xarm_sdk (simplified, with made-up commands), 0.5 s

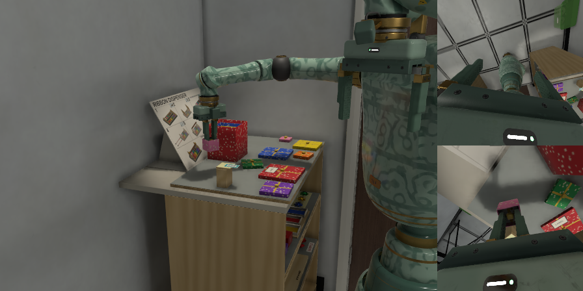R 580 -378 147, 1 0 -100, -89 -45 -1, 20. L 379 379 367, 1 0 -100, 50 -86 0, 110. Base. Camera 700 948 502, -11 -95 -28, -99 12 -3
right.set_servo_cartesian([579.8, -377.8, 146.5, -179.6, 0.0, -63.5])
right.set_gripper_position(154)
left.set_servo_cartesian([379.1, 378.8, 367.5, -180.0, -0.4, 30.2])
left.set_gripper_position(850)
base.move(0.0, 0.0, 0.0)

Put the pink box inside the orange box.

right.set_servo_cartesian([563.1, -411.2, 182.2, -180.1, -0.1, -57.9])
right.set_gripper_position(183)
left.set_servo_cartesian([378.6, 378.7, 367.7, -180.0, -0.4, 30.2])
base.move(0.0, -0.1, 0.0)
